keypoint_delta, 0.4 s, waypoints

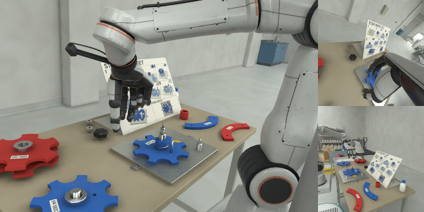R -83 288 677, -1 100 0, 19 0 98, 63, tips 22 24 177, 33 108 178, 9 109 178, -14 57 94, -30 55 85. Base. Camera 447, 3 33 94, 100 -10 0

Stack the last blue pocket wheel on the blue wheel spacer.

R452546370500499496497499506t500498500i500502500m500502500r500500500l500500500 B500500500
